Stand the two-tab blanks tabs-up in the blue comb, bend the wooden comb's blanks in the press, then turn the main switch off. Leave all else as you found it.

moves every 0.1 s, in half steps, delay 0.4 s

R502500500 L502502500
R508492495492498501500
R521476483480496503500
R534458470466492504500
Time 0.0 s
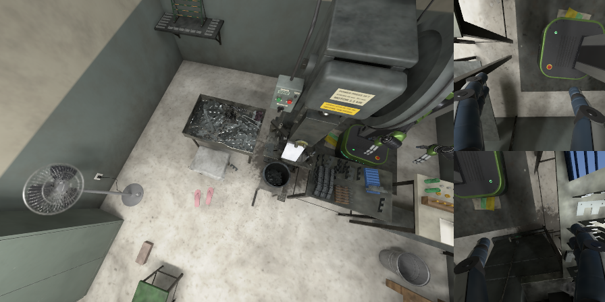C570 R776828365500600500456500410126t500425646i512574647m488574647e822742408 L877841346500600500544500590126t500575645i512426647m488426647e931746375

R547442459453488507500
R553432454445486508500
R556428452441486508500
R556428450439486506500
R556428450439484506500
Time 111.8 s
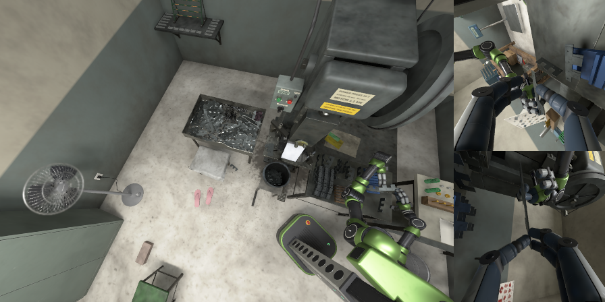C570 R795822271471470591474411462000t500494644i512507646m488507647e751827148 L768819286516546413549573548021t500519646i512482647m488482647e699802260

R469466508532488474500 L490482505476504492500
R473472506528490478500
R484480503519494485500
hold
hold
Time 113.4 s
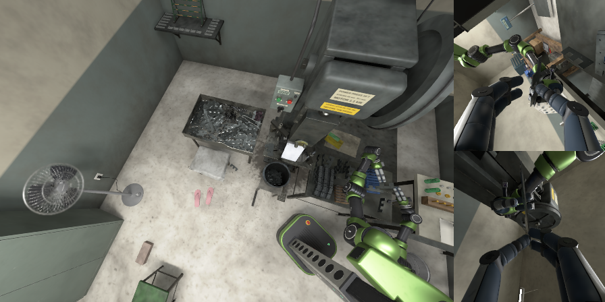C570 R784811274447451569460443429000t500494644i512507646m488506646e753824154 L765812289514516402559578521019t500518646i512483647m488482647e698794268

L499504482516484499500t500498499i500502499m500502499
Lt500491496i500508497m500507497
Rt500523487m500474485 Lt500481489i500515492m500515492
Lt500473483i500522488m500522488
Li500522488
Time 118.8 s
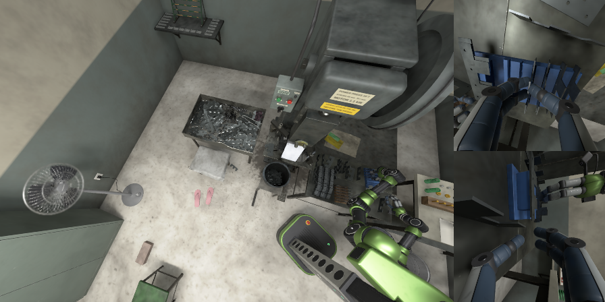C570 R805857260492529595498404529016t500483645i512516646m488516647e751827147 L786854303512598484513514598000t500506644i512494646m488493646e708808243

Lt500487494i500512494m500513494
L498502498t500495498i500505498m500505498
Lt500501500i500499500m500499500
Lt500502500i500498500m500498500
Lt500503500i500497500m500497500
L498486498t500504500i500497500m500497500
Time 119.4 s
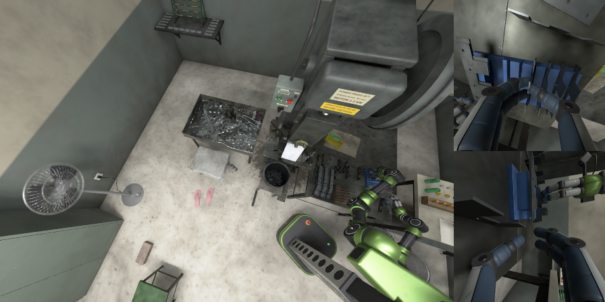C570 R805857260492529595498404529016t500483645i512516646m488516647e751827147 L786854303512598484513514598000t500506644i512494646m488493646e708808243

L494470494i500497500
L480458476504502502500t500503500
L459454455510504507500i500498500m500498500
L435460429515504511500t500502501i500498500
L418466412519506515500t500502501
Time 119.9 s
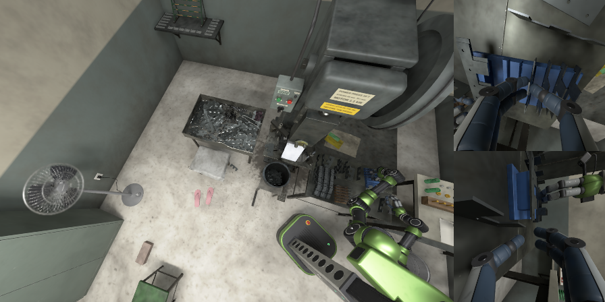C570 R805857260492529595498404529016t500483645i512516646m488516647e751827147 L786854302512598484513514598002t500509644i512490646m488490647e708808243

L413476401521506516500
L415484402519508515500
L434498411513506513500
L457510425
L478514448
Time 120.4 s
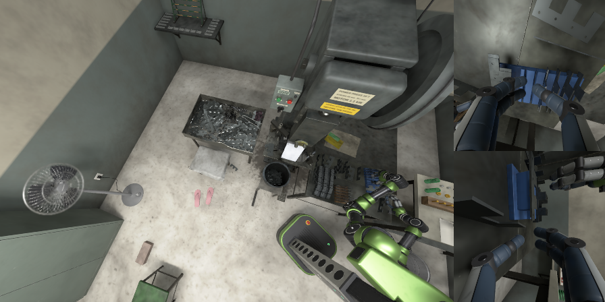C570 R805857260492529595498404529016t500483645i512516646m488516647e751827147 L778846294508599491515508599009t500513645i512487646m488487647e702816235

hold
hold
hold
hold
hold
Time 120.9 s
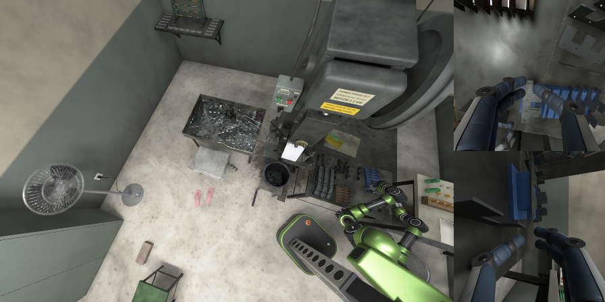C570 R805857260492529595498404529016t500483645i512516646m488516647e752827147 L766846277500600500518500598010t500514645i512487646m488487647e692825223

hold
R497498512 L502518496
R496500526498500498500 L507536492500498498500
R496500534 L507544492
R496500534 L504538496
R496498532 L502524498
R496498528 L502512498
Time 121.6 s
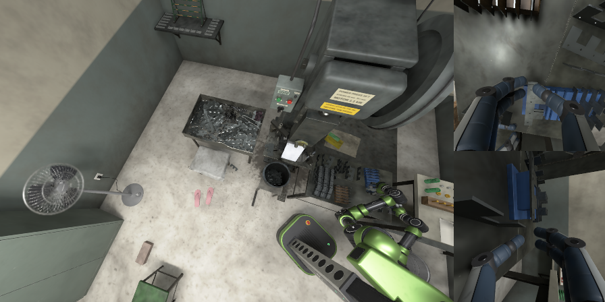C570 R805857260492529595498404529016t500483645i512516646m488516647e752827148 L765847276500600500518500598010t500514645i512487646m488487647e692825222

R497498520 L510504497
L523500494
L533500492
L539498491t500501501
L539498493
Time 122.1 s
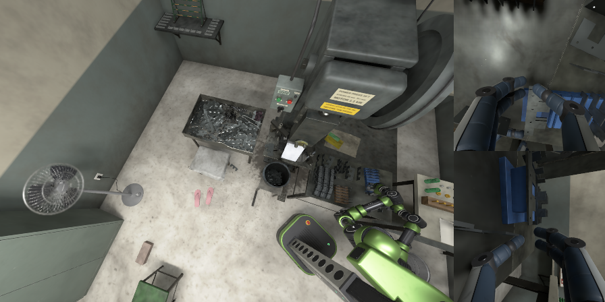C570 R805857267492530595497405530016t500483645i512516646m488516647e753824152 L767854275500600500517500598010t500514645i512487646m488487647e690826221

L537498493
L525500494t500501500
L512498495
L498482498
L490466501t500501500
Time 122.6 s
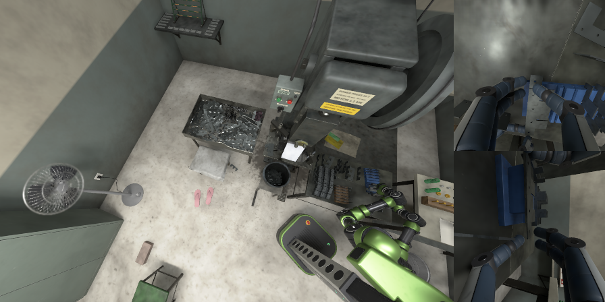C570 R805857268492530595497405530016t500483645i512516646m488516647e754824153 L773854274500600500517500598010t500514646i512487646m488487647e694824222

L488462503
L490472501
hold
Lt500499500
hold
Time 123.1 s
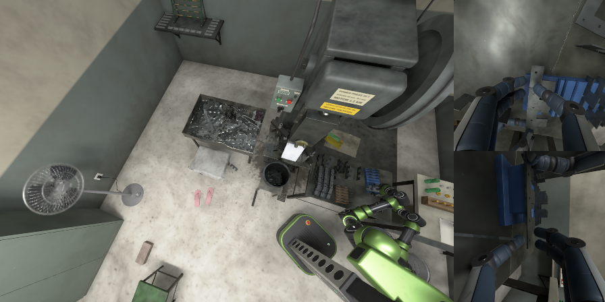C570 R805857268492530595497405530016t500483645i512516646m488516647e754824153 L775852274501600500517500598011t500515646i512487646m488487647e697823222

hold
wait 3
R498498500502500500500t500505500i500496500m500495500 L498486504492502497500t500505500i500495500m500495500
L497476510482504495500
Rt500505500i500496500m500495500 L495464516473506490500
Rt500505500i500496500m500495500 L495460520467508490500
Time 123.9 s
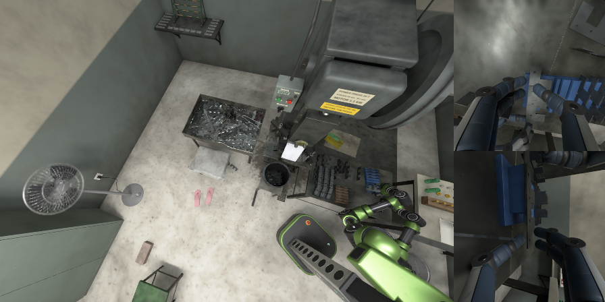C570 R805857268492530595497405530016t500483645i512516646m488516647e754824153 L774849274501600500517500598010t500514645i512487646m488487647e697823223

Rt500505500i500496500m500495500 L495456520463508487500
R498498500t500505500i500496500m500495500 L497456520463508487500
Rt500501500i500496500m500495500 L495456520461508487500
R498498500502498500500i500495500m500500499 L495456520461508487500
R498492500512498501500t500507497i500497499m500495498 L494454522461510487500
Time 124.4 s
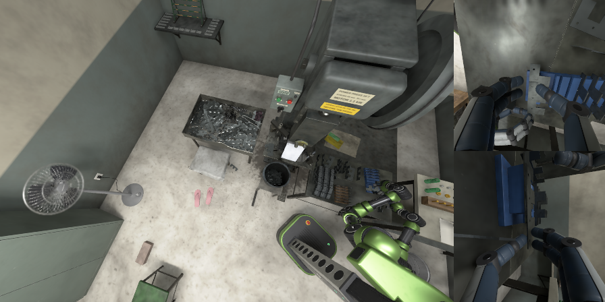C570 R805857268492529595497404529004t500489646i512511646m488510647e754824153 L774844276505599485521514597020t500519645i512482646m488482647e698821227

R498484498524500502500t500519491i500490495m500488494 L495456520461508487500
R498474498536500505500t500528484i500483490m500480490 L493456520463508487500
R498460498544500503500t500528482i500479488m500478488 L493458520463508487500
R496438498544496497500t500526483i500478488m500477488 L489462517463508487500
R490420499543494489500t500525484 L489464517461508487500
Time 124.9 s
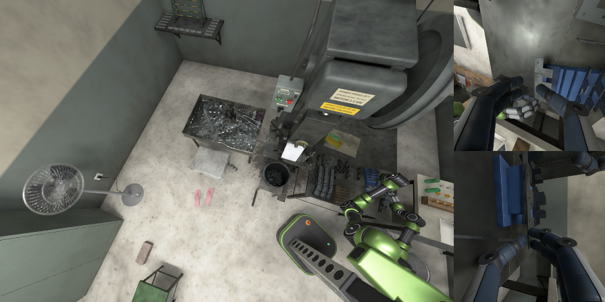C570 R804856269492526596498403526000t500491646i512507647m488507647e754824153 L773835279511590459529537589020t500519645i512482646m488482647e700816238

R484398503541490481500 L487466515461508487500
R478390504540486477500m500476487 L485468517461508487500
R473390506540484473500 L483468515461508485500
R470400506540484471500 L483470515461508487500
R467418508540484471500 L485470515463508487500
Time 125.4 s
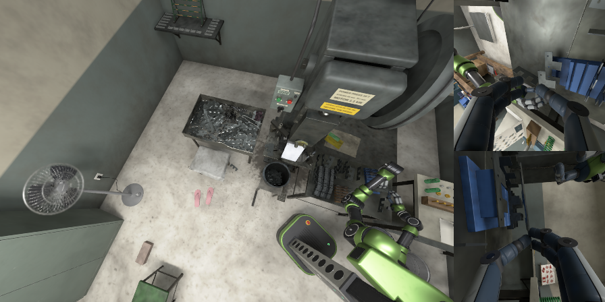C570 R803845269489499599496400498000t500495644i512507646m488507647e752826148 L772827283515575436537556574020t500519645i512482646m488482647e701810248

R465434508538486471500 L485470513463508487500
R463446509538486471500 L485470513463508487500
R463456509538486471500 L485472513461508487500
R463460509538484471500 L485470513461508487500
R463462509538484471500 L485472513463508487500
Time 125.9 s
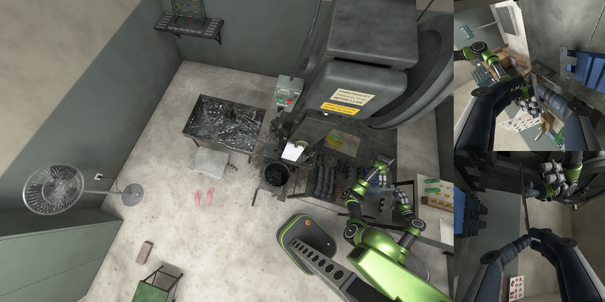C570 R798825270476476594479407471000t500495644i512507646m488507647e750827147 L769821286517554417546570555020t500519645i512482646m488482647e699804257

R463462509538484471500 L485472511465508487500
R463464509538486473500t500524486i500478488 L487474509469506488500
R467466510534488474500 L492482505476504492500
R473472506528490480500
R482480503519494485500
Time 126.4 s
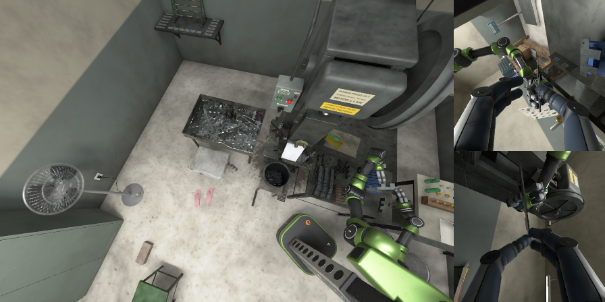C570 R790816273460459582466424445000t500495644i512507646m488507647e751826149 L766815288515528405555577532020t500519645i512482646m488482647e699798265

L498496498
hold
hold
hold
hold
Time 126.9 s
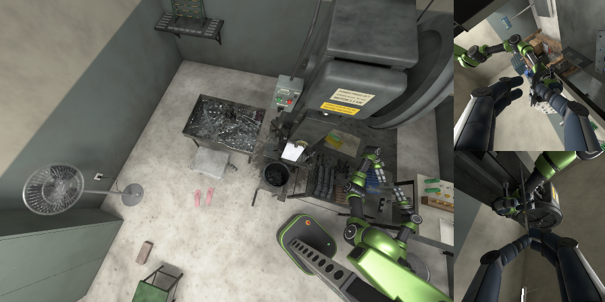C570 R784811274448451570460442429000t500495644i512507646m488507647e753824154 L765812290514516402559578521020t500519645i512482646m488482647e699794268

R500498498
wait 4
R498498496
hold
hold
Rt500523486i500477487m500476486
hold
hold
L499502486512490499500t500495500i500504500m500505500
L498506476524480500500
L496510466534472498500t500495500i500504500m500505500
L495510464534470498500t500495500i500504500m500506500
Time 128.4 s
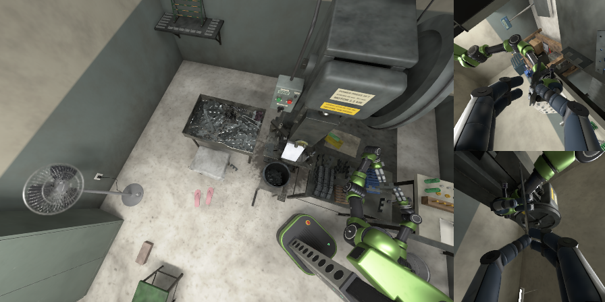C570 R784811274447451569460443429000t500495644i512507646m488507647e753824154 L765812290514516402559578521020t500519645i512482646m488482647e699794268

L496506474526478498500t500495500i500504500m500506500
L497502484514486499500t500495500i500504500m500506500
Lt500495500i500504500m500506500
Lt500495500i500504500
Lt500500499i500504500m500501499
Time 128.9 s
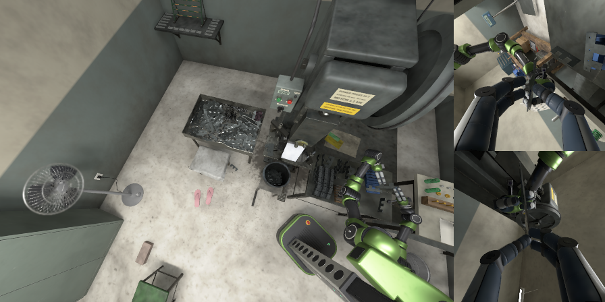C570 R784811274447451569460443428000t500495644i512507646m488507646e753824154 L765814286526530408556573540010t500514645i512486646m488488647e694805260

Lt500501499i500505500m500501499
Lt500493497i500503498m500507497
Lt500481492i500510495m500514494
Lt500472484i500517490m500521489
Lt500472482i500520489m500524487
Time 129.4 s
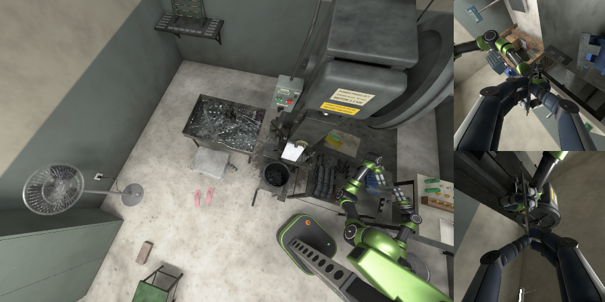C570 R784811274447451569460443428000t500495644i512507646m488507646e753824154 L765815284532536412553570548000t500509646i512492647m488493648e692809257

Lt500473483
Rt500522487i500477486m500476486 Lt500474484i500521489
Rt500512494i500488494m500487494
R500496498t500501500i500499500m500499500 L500496498
Rt500499500i500502500m500502500
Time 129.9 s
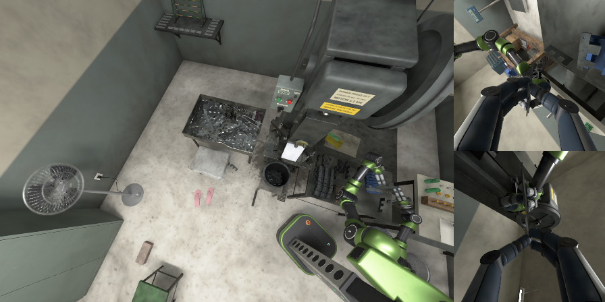C570 R784811274447451569460443428000t500495644i512507646m488507646e753824154 L765815284532535412553570547000t500506644i512493646m488494647e692809257

Rt500498500i500503500m500503500
R505502490498500502500t500497499i500503499m500503499 L500494504502500500500
R516512477494502504500t500492500i500507500m500507500 L499492516508500503500
R524522470483504507500t500492500i500505500m500506500 L504500522516498507500
R528528470473508512500t500494501 L517516521527494512500
R528530474465510515500 L527534514535492517500
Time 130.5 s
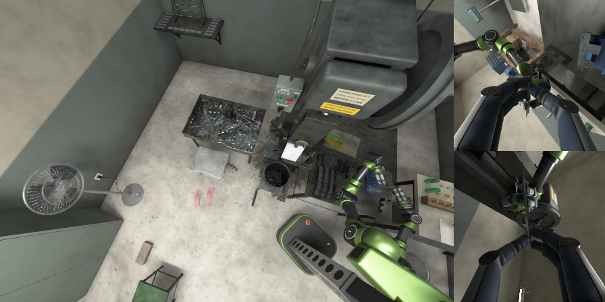C570 R784810274447451569460443429001t500492645i512510646m488510647e753824154 L765814284532535412553570547000t500506644i512493646m488494647e692809257

R526532478461512517500 L531542508541492517500
R528532478459514519500t500499500i500501500 L534546506543492519500
R528532480457514519500 L534548506543490519500
R528532480457514519500 L534550506543490519500
R528532480457514519500 L534550506543490519500
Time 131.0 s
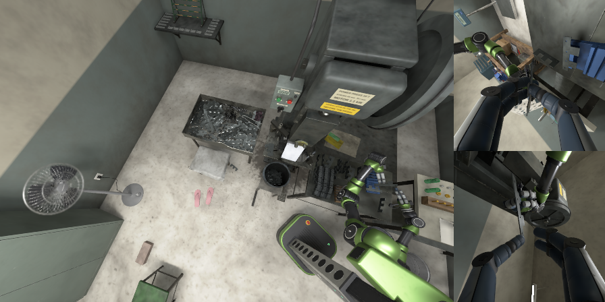C570 R789816270453459578462430440015t500484645i512515646m488516647e752826150 L768818288531550419547566559000t500506644i512493646m488494647e694807258

R528532480457514519500 L534552506545490519500
R528532480457514519500 L536550507545490519500
R527536482457514519500 L536550505545492517500
R527542482457514519500 L536550505543492517500
R525554484457514519500 L534554506543492517500
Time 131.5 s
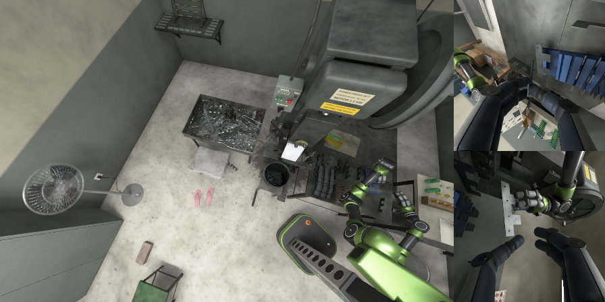C570 R794823266466479591468411467016t500483645i512516646m488516647e750828146 L775829291527575439535551579000t500506644i512493646m488494647e698809252

R525572484457514519500 L529558510543492519500t500475485i500522488
R523590486457512519500 L523560514539492517500
R521606485457512519500 L515560515533492514500
R519608487459512517500 L509550515523494510500
R515600489463512515500
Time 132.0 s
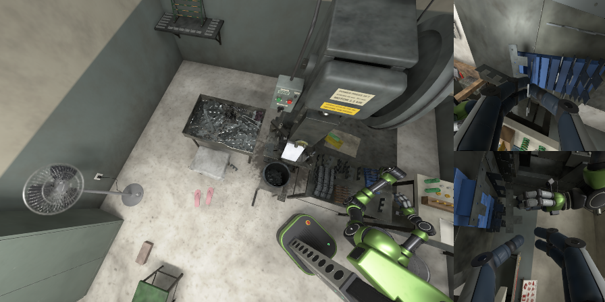C570 R800832263476503597479402498016t500483645i512516646m488516647e751827146 L782840293519592466525529592000t500506644i512493646m488494647e703811244

R511574491473508510500 L500512504
R506542494 L498502500504500500500
R502518496492502501500
hold
hold
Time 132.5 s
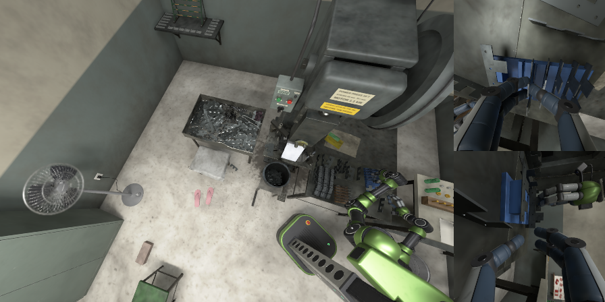C570 R805853261482527595492404526016t500483645i512516646m488516647e754825149 L784850296512598484519514597000t500506644i512493646m488494647e705812239

hold
hold
hold
hold
hold
R498498500
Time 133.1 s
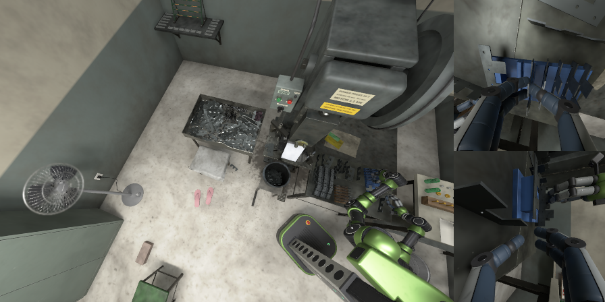C570 R806857260483532593494405532016t500483645i512516646m488516647e755825150 L784850296512598485519513597000t500506644i512493646m488494647e705812239

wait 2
L500500500500502500500
L502502500500504500500
L502506500
L500508500500504500500
L500510500
L500512500t500476486i500522487
L498514500
L498514498
